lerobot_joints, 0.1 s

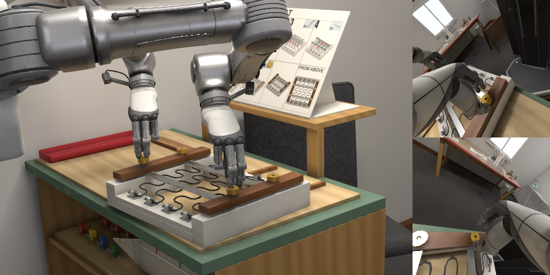R joints 87 43 -98 91 -86 102 0, 526 -187 135, 1 0 -100, -43 -90 0, 35, tips 14 25 134, 25 77 135, 6 76 136, -11 43 71. L joints 99 57 -112 115 139 -36 -77, 499 135 133, 0 1 -100, 44 90 1, 36, tips 14 -25 134, 26 -77 135, 7 -77 135, -11 -43 71. Torso joints 751. Base. Camera -288 -1266 592, 55 79 -26, 81 -58 -5
{"right_j1.pos": 87.3, "right_j2.pos": 42.5, "right_j3.pos": -98.0, "right_j4.pos": 91.3, "right_j5.pos": -85.7, "right_j6.pos": 101.9, "right_j7.pos": 0.0, "right_grip.pos": 34, "right_thumb_x.pos": 14.4, "right_thumb_y.pos": 24.8, "right_thumb_z.pos": 133.8, "right_index_x.pos": 25.2, "right_index_y.pos": 76.5, "right_index_z.pos": 135.0, "right_middle_x.pos": 6.5, "right_middle_y.pos": 76.2, "right_middle_z.pos": 135.6, "right_ring_x.pos": -11.1, "right_ring_y.pos": 43.1, "right_ring_z.pos": 71.2, "left_j1.pos": 98.7, "left_j2.pos": 56.9, "left_j3.pos": -112.3, "left_j4.pos": 115.0, "left_j5.pos": 139.2, "left_j6.pos": -36.4, "left_j7.pos": -76.8, "left_grip.pos": 35, "left_thumb_x.pos": 14.3, "left_thumb_y.pos": -24.7, "left_thumb_z.pos": 134.4, "left_index_x.pos": 25.9, "left_index_y.pos": -76.9, "left_index_z.pos": 135.5, "left_middle_x.pos": 7.0, "left_middle_y.pos": -76.7, "left_middle_z.pos": 135.4, "left_ring_x.pos": -10.7, "left_ring_y.pos": -43.0, "left_ring_z.pos": 71.3, "t1.pos": 750.9, "forward.pos": 0.0, "left.pos": 0.0, "turn_left.pos": 0.0}

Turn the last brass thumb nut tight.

{"right_j1.pos": 87.0, "right_j2.pos": 42.2, "right_j3.pos": -98.1, "right_j4.pos": 90.9, "right_j5.pos": -85.9, "right_j6.pos": 101.6, "right_j7.pos": 0.1, "right_grip.pos": 34, "right_thumb_x.pos": 14.3, "right_thumb_y.pos": 24.4, "right_thumb_z.pos": 133.8, "right_index_x.pos": 25.8, "right_index_y.pos": 76.0, "right_index_z.pos": 134.7, "right_middle_x.pos": 6.4, "right_middle_y.pos": 76.1, "right_middle_z.pos": 135.6, "right_ring_x.pos": -11.1, "right_ring_y.pos": 43.7, "right_ring_z.pos": 70.5, "left_j1.pos": 98.2, "left_j2.pos": 56.7, "left_j3.pos": -112.4, "left_j4.pos": 114.8, "left_j5.pos": 138.9, "left_j6.pos": -36.1, "left_j7.pos": -76.9, "left_grip.pos": 35, "left_thumb_x.pos": 14.5, "left_thumb_y.pos": -25.1, "left_thumb_z.pos": 134.3, "left_index_x.pos": 26.1, "left_index_y.pos": -76.8, "left_index_z.pos": 135.8, "left_middle_x.pos": 6.7, "left_middle_y.pos": -76.4, "left_middle_z.pos": 135.6, "left_ring_x.pos": -10.7, "left_ring_y.pos": -43.0, "left_ring_z.pos": 71.4, "t1.pos": 750.8, "forward.pos": 0.0, "left.pos": 0.0, "turn_left.pos": 0.0}
